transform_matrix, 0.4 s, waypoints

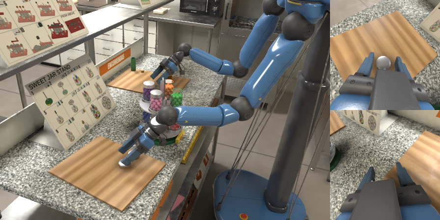R 639 -118 954, 63 44 -64, 57 -82 0, 62. L 676 499 907, 67 28 -68, 38 -92 0, 61. Base. Camera 459 1378 1623, 7 -87 -50, -99 -11 4
right matrix: 0.528 0.569 0.630 0.639 0.367 -0.822 0.436 -0.118 0.766 0.001 -0.643 0.954; gripper: 0.062
left matrix: 0.632 0.381 0.675 0.676 0.257 -0.925 0.282 0.499 0.731 -0.005 -0.682 0.907; gripper: 0.061
base: 0.000 0.000 0.000

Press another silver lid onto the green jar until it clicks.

left matrix: 0.624 0.389 0.678 0.675 0.263 -0.921 0.287 0.499 0.736 -0.001 -0.677 0.881
